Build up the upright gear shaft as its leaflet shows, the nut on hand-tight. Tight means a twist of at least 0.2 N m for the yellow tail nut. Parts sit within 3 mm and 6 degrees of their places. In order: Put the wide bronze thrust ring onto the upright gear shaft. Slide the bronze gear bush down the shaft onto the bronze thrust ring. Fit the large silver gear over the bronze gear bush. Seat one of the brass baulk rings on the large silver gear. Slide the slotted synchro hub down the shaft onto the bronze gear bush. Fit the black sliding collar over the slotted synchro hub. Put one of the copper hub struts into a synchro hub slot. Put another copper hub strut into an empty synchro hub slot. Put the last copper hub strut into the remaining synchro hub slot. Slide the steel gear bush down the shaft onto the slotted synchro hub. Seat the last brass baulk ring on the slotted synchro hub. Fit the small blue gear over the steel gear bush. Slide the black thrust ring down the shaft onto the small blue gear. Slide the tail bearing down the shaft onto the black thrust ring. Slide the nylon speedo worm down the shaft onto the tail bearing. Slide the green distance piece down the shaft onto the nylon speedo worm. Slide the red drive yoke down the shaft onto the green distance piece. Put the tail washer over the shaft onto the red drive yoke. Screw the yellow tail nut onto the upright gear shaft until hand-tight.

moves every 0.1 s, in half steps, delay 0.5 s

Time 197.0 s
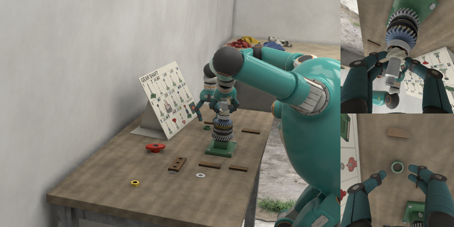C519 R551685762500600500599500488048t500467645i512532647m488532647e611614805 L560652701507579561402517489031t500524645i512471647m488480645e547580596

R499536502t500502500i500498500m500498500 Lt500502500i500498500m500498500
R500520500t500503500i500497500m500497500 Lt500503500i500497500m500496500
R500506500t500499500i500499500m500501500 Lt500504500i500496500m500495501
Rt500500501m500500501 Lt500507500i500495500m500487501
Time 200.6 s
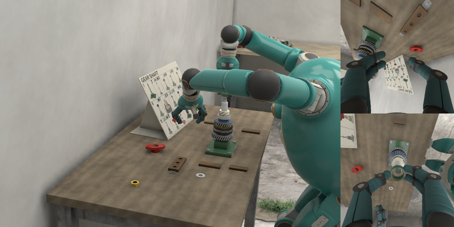C519 R561635702500600501599500488028t500478645i512522647m488523647e584587772 L522647653499581559402512482049t500534645i512467646m488467646e570589561

R498522501
R500528500498500499500
R500528500498500499500
R498524501
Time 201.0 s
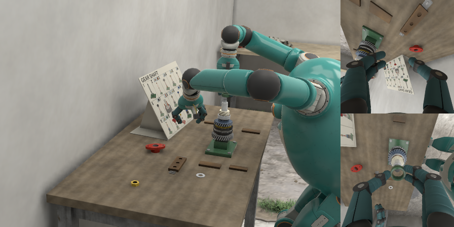C519 R562635702500600500599500488028t500478645i512522647m488523647e584587772 L522647653499581559402512482049t500534645i512467646m488467646e570589561

R500522500
R500530500
R500538500
R500536500
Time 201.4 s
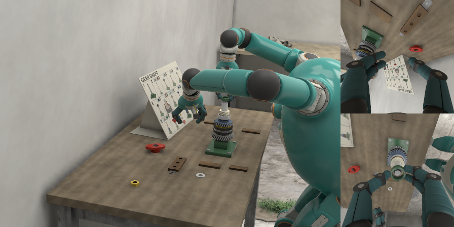C519 R561640702501600499599499488028t500478645i512522647m488523647e584590773 L522647653499581559402512482049t500534645i512467646m488467646e570589561

R500524500
R500512500
hold
hold
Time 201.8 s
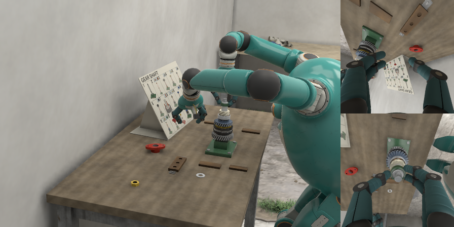C519 R561646702501600499599499488028t500478645i512521647m488523647e583593773 L522647653499581559402512482049t500534645i512467646m488467646e570589561

Rt500506498i500496499m500495498
Rt500502500i500498500m500498500
Rt500499500i500501500m500501500
Rt500498500i500502500m500502500
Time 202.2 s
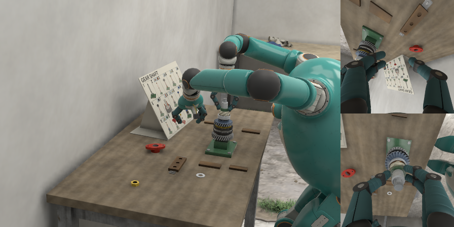C519 R561650702501600499599499488028t500478645i512521646m488523647e582596774 L522647653499581559402512482049t500534645i512467646m488467646e570589561

R500502500t500497500i500504500m500503500
Rt500496500i500505500m500504500
Rt500495500i500505500m500505500
Ri500504500m500503500
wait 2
R500496500t500496500i500504500m500503500
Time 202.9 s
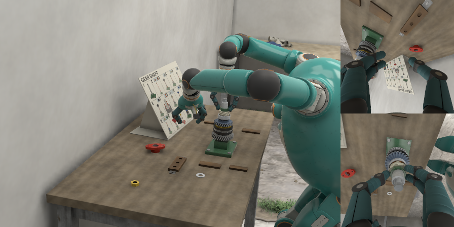C519 R561651702501600499599499488033t500475645i512524647m488525647e582596774 L522647653499581559402512482049t500534645i512467646m488467646e570589561

R500476500t500492500i500508500m500508500
R502450499i500507500
R506424494498506499500
R511406486493514498500e513444494
R517400474487526500500
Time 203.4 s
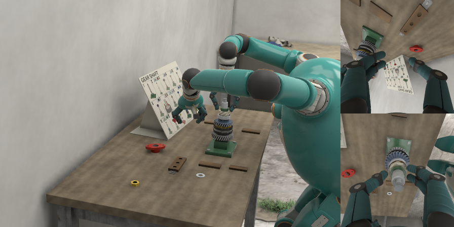C519 R561651702501600499599499488041t500470645i512529647m488529647e582596774 L522647653499581559402512482049t500534645i512467646m488467646e570589561

R523404464484538501500
R513422461480548502500
R495444462476552505500
R461490474478550504500
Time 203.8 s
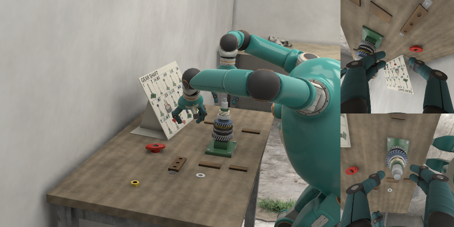C519 R562641701501600498599498486055t500463645i512535647m488536647e583591773 L522647653499581559402512482049t500534645i512467646m488467646e570589561

R431534487481546506500
R417562496483540507500
R417568502486532508500
R419570502488530510500
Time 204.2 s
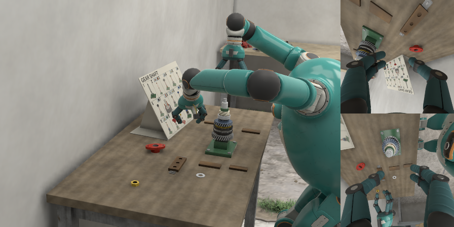C519 R565620694498599486592496460057t500463645i512536647m488536647e587580771 L522647653499581559402512482049t500534645i512467646m488467646e570589561

R419570502490530509500
R419570502490530509500
R419572502490530509500
R419570502491530511500
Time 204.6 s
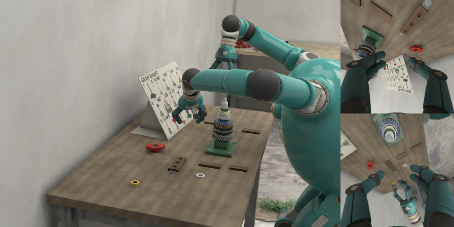C519 R552625690487596475573492432057t500463645i512536647m488536647e586583773 L522647653499581559402512482049t500534645i512467646m488467646e570589561

R421570501493530512500
R421570501493532512500
R418570500493532512500
R418572500493530512500
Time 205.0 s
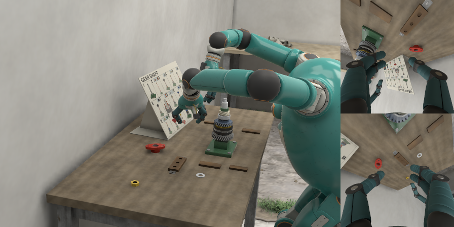C519 R534640690474592472556490418057t500463645i512536647m488537647e583592773 L522647653499581559402512482049t500534645i512467646m488467646e570589561

R421570501493530512500e483540463
R425570500495528512500
R433570499497526511500
R458566500498516509500
